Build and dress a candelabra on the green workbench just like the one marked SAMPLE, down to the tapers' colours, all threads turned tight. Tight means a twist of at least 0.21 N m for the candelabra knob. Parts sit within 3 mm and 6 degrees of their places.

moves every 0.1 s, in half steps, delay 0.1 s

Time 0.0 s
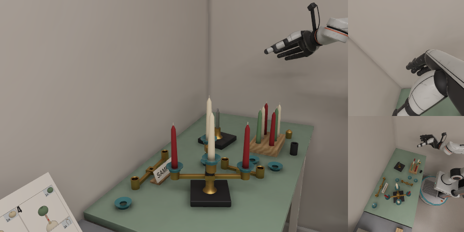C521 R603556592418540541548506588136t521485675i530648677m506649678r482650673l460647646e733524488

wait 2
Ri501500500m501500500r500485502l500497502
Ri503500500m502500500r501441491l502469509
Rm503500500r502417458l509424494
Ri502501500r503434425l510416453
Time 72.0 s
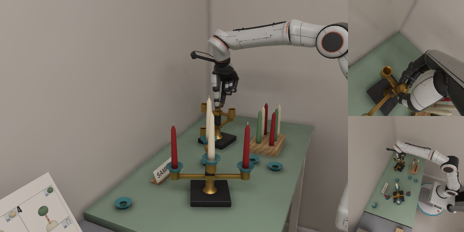C521 R545613585490598483541519589021t521544676i534587678m509586677r485561579l469559572e624538500

R501498492496580497500
R499498492496564499500t503514496m500492497
R499498494496538499500t501506499i499495499m500496499
R499496496t500499500i500501500m499500500
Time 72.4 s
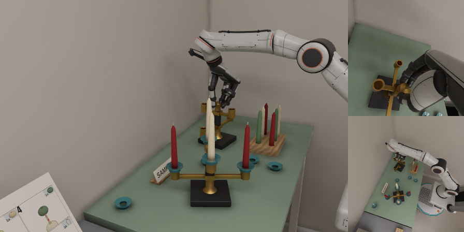C521 R545613585482598492585519550021t521544676i534587678m509587677r485561579l469559572e613551507

R499494496498486500500t500499500m500501500
R499490496498464500500t500498500i500501500m500501500
R498488498498438500500t500498500i500501500m500502500
R498488500500418500500t500496500i500502499m500503499
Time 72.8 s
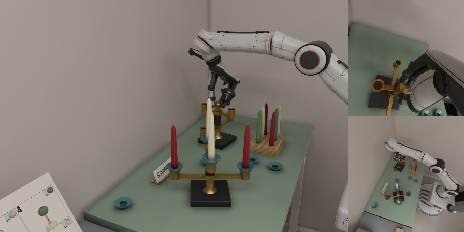C521 R545612585484598490582519554026t521542676i534590679m508589678r485561579l469559572e613550507

R498490500500406502500t500498500
R498492500502402502500i499501499
R498496502501402504500
R496496499501404504500r501500500l499500500
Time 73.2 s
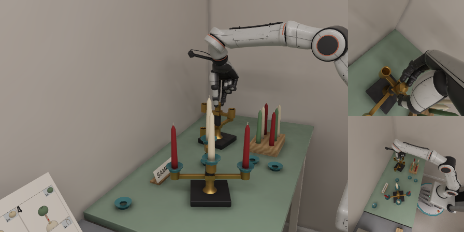C521 R545611585495598481530520593031t521540676i534592678m508592677r485561579l469559572e624538501

R498496498501410504500
R498496498501416504500
R500496498501422504500m500499500
R498496498501426504500r499500500l501500500
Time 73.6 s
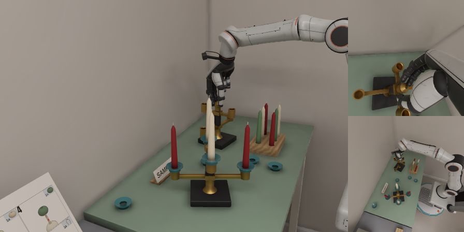C521 R544611585508598481464520591031t521540676i533593677m508592677r486561579l468559572e632533499

R500496498501428504500
R500496498499430504500
R500498498499430504500
R500498498499428504500
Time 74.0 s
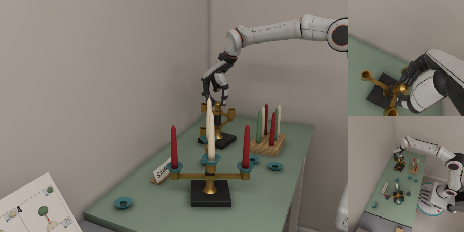C521 R544611585516598489422519559031t521540676i533593677m508592677r486561580l468559572e634533502

R501498496498430502500i500501500m500502500r500499502l501498504
R501496496498426502500r500497509
R501498496498424502500r500499507l502498508
R503500496498424500500r500499503
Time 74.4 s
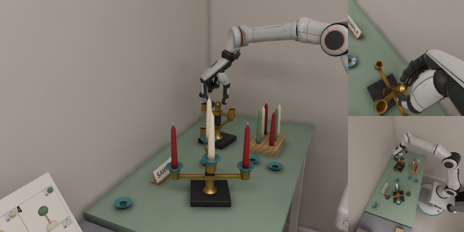C521 R544611585519598499402519510032t521540676i533593677m508593677r486559583l468557575e632538509

R503502496498420500500r500500503l500500504
R503502496496418499500l500500503
R503504496496426499500r500500503
R503508494496442497500i500501500r500499505l501499503
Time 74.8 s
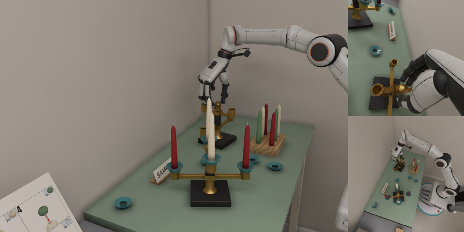C521 R544611585515598511414519453032t521540676i533594678m508593677r486559589l469556582e625549518

R503508494498464498500t500504500i500497500m501496500
R503506496498486498500
Rt500499500m500496500
Ri500497500m500496500
